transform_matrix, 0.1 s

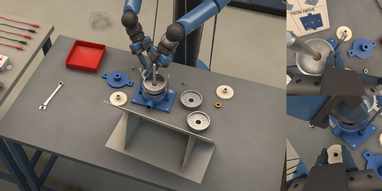R 380 -62 79, 35 54 -77, 84 -54 0, 38. L 475 -39 118, 52 -37 -77, -57 -82 1, 5. Base. Camera 1539 325 1426, -57 -21 -79, -32 95 -1
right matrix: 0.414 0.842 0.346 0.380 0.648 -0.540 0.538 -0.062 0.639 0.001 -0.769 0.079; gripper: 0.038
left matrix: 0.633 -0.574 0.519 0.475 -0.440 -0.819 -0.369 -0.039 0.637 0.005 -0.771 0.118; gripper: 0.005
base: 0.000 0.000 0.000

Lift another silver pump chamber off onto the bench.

right matrix: 0.414 0.842 0.346 0.380 0.648 -0.540 0.538 -0.062 0.639 0.002 -0.769 0.080
left matrix: 0.629 -0.575 0.524 0.475 -0.443 -0.818 -0.367 -0.040 0.640 -0.001 -0.769 0.155; gripper: 0.000
